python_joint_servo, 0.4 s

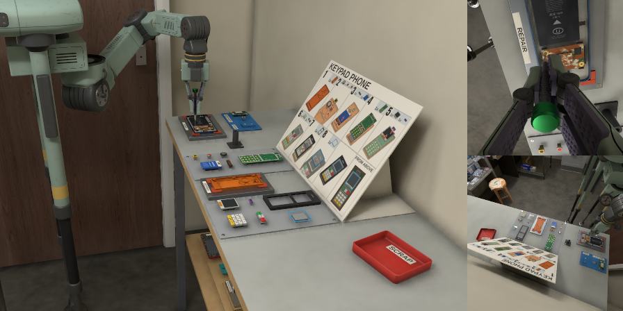R joints -49 113 65 126 57 95 -154, 534 -128 935, 0 0 -100, 94 -33 0, 6. Torso joints 558. Base. Camera 32 -1436 1420, 40 81 -42, 90 -43 3
arm.servo_j([-0.848, 1.973, 1.138, 2.192, 0.993, 1.659, -2.693])
arm.gripper.move(0.006)
torso.move(0.558)
base.move(0.000, 0.000, 0.000)

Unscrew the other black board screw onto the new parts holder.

arm.servo_j([-0.849, 1.989, 1.114, 2.169, 0.969, 1.679, -2.685])
arm.gripper.move(0.000)
